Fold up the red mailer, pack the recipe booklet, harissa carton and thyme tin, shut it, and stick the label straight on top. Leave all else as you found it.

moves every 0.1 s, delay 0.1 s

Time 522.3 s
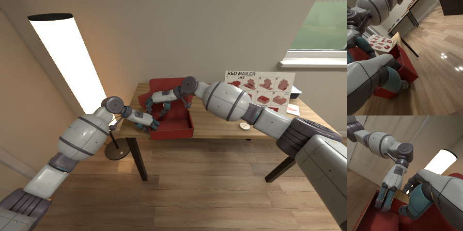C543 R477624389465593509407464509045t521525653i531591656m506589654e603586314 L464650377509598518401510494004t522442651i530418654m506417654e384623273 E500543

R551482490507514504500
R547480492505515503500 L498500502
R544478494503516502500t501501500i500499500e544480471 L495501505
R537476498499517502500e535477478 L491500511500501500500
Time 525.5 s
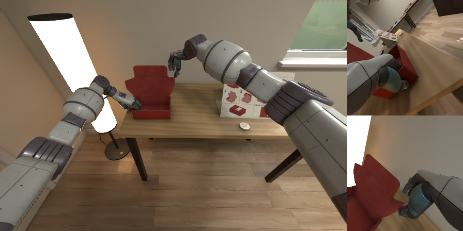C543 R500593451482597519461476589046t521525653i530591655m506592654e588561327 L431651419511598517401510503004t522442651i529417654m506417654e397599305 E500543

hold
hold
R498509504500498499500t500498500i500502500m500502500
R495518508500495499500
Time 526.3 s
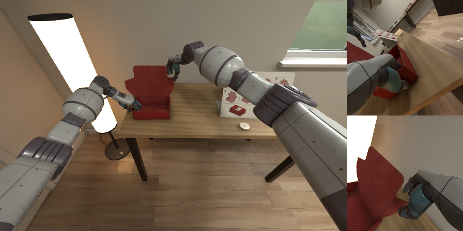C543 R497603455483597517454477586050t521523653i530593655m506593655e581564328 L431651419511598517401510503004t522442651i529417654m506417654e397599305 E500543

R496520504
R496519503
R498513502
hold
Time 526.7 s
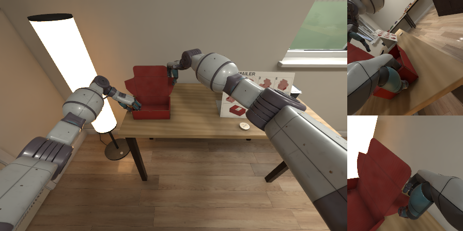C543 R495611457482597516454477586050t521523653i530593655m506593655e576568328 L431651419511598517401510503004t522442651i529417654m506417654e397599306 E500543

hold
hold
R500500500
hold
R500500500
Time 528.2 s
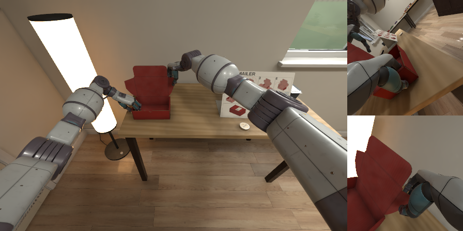C543 R496612456483597517458477588037t521529653i530586655m506588655e579569328 L431651419511598517401510503004t522442651i529417654m506417654e397599305 E500543

R503500497498511502500t500504500i500494500m500495500
R504500496498512502500t500505500i500494500m500495500
R504500495498513502500t500505500i500494500m500495500
R503499495498514502500t500505500i500494500m500495500
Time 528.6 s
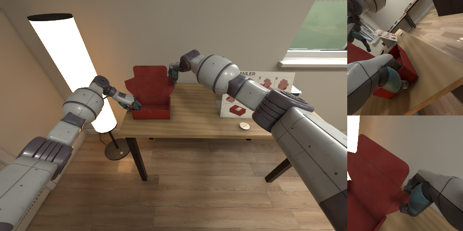C543 R498611454482597517472479594025t522534653i530579655m506581655e582569327 L431650419511598517401510503004t522442651i529417654m506417654e397599305 E500543

R502499494497515502500t500505500i500494500m500495500
R502499494497516502500t500505500i500494500m500494500
R502500494497516503500t500505500i500493500m500494500 L500500500500500500500
R502500494497516503500t499500500i500493500m500499500e497500500
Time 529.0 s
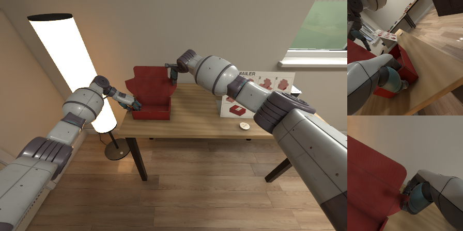C543 R499611452482597517493482598013t522540654i530571655m506576655e583570327 L431650419511598517401510503004t522442651i529418654m506417654e397599305 E500543

R502500494497517503500t500504499i500497499m500499499e495498502
R501499493497518502500t501509497i499496497m500497498
R499501492496519502500t502514495i499495496m500495497
R498499493496519503500m500494497
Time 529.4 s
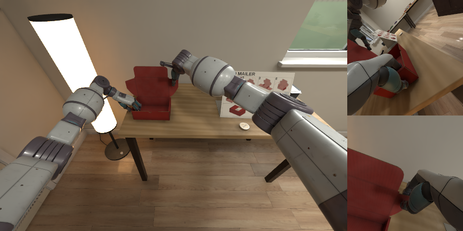C543 R500611449482597517518486597006t521543653i530564654m506574655e581571327 L431651419510598517401510503004t522442651i529418654m506417654e397599306 E500543

R499499493496519503500t502511497i500495498m500494498
R499500493496518503500t502509498
R498500495497512502500
R499500498499505500500t501510497i500494498
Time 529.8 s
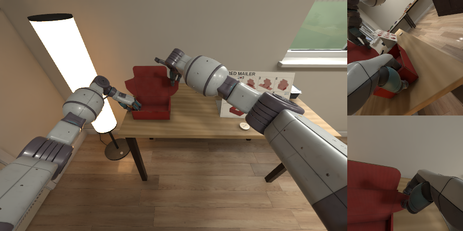C543 R500611446482597517544493589001t521546652i530564653m506572653e576571328 L431651419511598517401510503004t522442651i529418654m506417654e397599306 E500543

hold
R500500500
Rt501508498i500495499m500497500 Lt501492497i500509497m501506498
Rt500503500i500498500m500499500 Lt500497499i500503499m500502499
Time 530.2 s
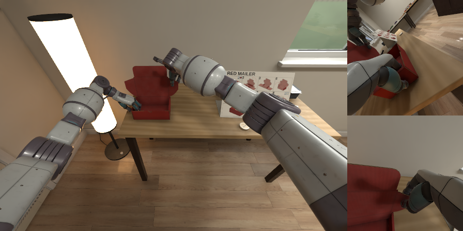C543 R499611446483597517548493587001t522546652i530563653m506571654e575571328 L431651419510598517401510503004t522442651i529418654m506417654e397599306 E500543

Rt500499500i500501500m500501500 Lt500501500i500499500m500499500
hold
Rt500499499i500501499m500501499 Lt500501500i500499500m500499500
Ri500501500m500501500 Li500499500m500499500
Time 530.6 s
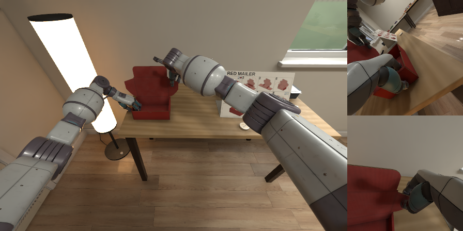C543 R499611446483597517548493587004t521544653i530565653m505573654e575571328 L431651419511598517401510503008t522444652i529416654m506416654e397599306 E500543

Rt500497500i500503500m500503500 Lt500502500i500497500m500497500
Rt500492500i500510501m500508500 Lt500511500i500493500m500493500
Rt500489501i500515501m500512500 Lt500521500i500490500m500490500
Rt500488501i500517501m500512500 Lt500525501i500488500m500489500
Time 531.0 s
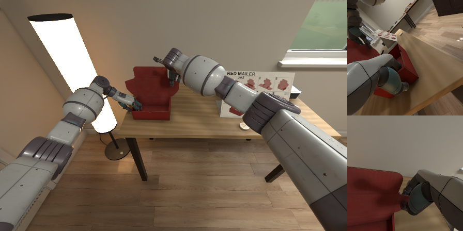C543 R499611446483597517548493587016t521539652i530571654m505579654e575571328 L431651419511598517401510503019t522450652i529411654m506411654e397599306 E500543

Rt500489501i500515501m500510501 Lt500519501
Rm500505500 Li500497501
Ri500505500 Lm500500501
Li500502500m500502500
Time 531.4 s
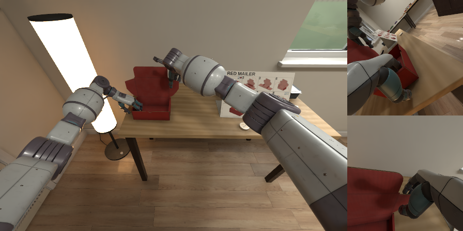C543 R499611446483597517548493587042t521527654i530588655m505590654e575571328 L431651419511598517401510503051t521472653i529401655m506402654e397599306 E500543

Li501503499m500503500
Lt500501500i501503500m500503500
Li500503500m500503500
Lm500503500
Li500503500m500503500
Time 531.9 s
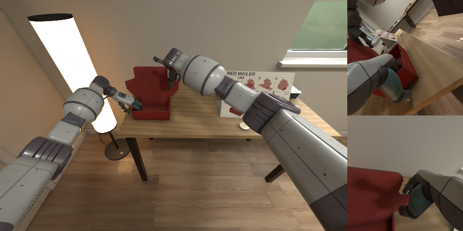C543 R499611446483597517548493587043t521526654i530589654m505590654e575571328 L431651419511598517401510503048t521474653i530406655m506406654e397599306 E500543

Li500503500m500503500
Li500503500m500503500
Li500503500
hold
Li500501500
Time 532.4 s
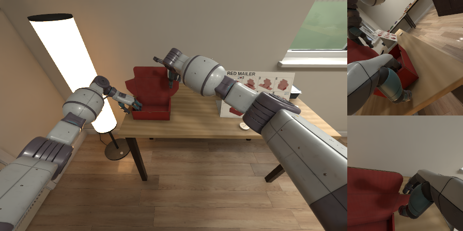C543 R499611446483597517548493587043t521526654i530589654m505590654e575571328 L431651419511598517401510503043t521474653i530410654m506410654e397599306 E500543

R500498500 L500497500
R503486497500496499500e510492500 L500481499
R507473494501493499500e519487499 L500464497
R514465491502491498500e528486497 L499454495
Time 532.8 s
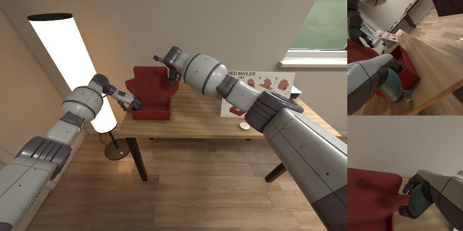C543 R500608445483597517545493589043t521526654i530589654m505590654e576570328 L431646419511598517401510503043t521474653i530411654m506410654e397599305 E500543

R520467488502490498500e533489494 L498456491500498500500
R532476485502489497500e543493489 L490464481498493500500
R541482482501489497500e551495483 L482471472497487499500
R547488480501489497500e553497480 L477477464496484499500
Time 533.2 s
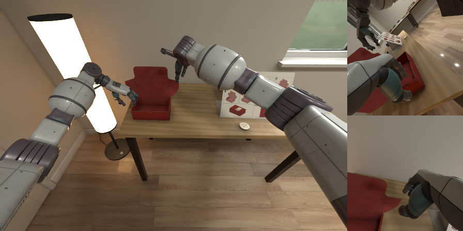C543 R510596440484597518531488594043t521526654i530589654m505590654e589566325 L428629414509598517401509496043t521474653i530411654m506410654e389597302 E500543

R547488479501489497500e552497477 L476479462496483499500
R547488480501489497500e549495476 L476480462497482499500
R547488480500488497500 L476481462496482499500
R548489480500488497500 L476481462496483499500
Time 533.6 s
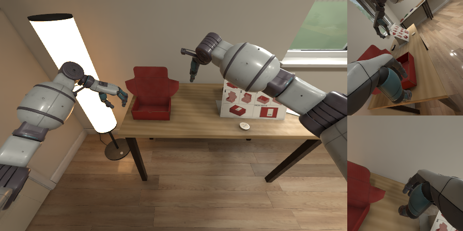C543 R529591432486597517515485598043t521526654i530589654m505590654e611564317 L418620398505599515405509471043t521474653i530411654m506410654e373602285 E500543

R548488480501489497500 L475481463496483499500
R547489480501489497500e541491470 L476482463496483499500
R547488480500489497500e539488469 L476481463496483499500
R547487480500489496500 L476480463496482500500
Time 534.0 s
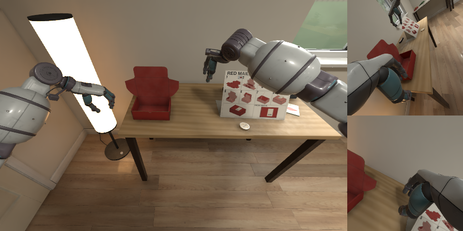C543 R549586423488598517498483598043t521526654i530589654m505590654e629562304 L408611382503599511415508447043t521474653i530411654m506410654e359601268 E500543

R548489480501489496500 L475480462496482500500
R547489480501489497500 L476481463496483500500
R548489480500489497500 L476481463496483499500
R547487480501489497500e527488468 L476481463496483499500
